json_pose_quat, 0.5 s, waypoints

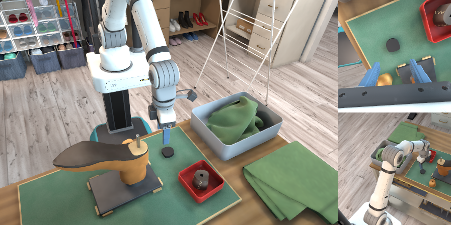R 626 43 125, 1 0 -100, 99 -11 1, 63. Camera 1139 -157 679, -70 30 -64, 37 93 3
{"arm": {"position": [0.626, 0.043, 0.125], "rotation": [0.004, 0.745, 0.667, 0.005], "gripper": 0.063}}

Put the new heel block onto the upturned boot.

{"arm": {"position": [0.573, -0.062, 0.099], "rotation": [0.003, 0.618, 0.786, 0.001]}}
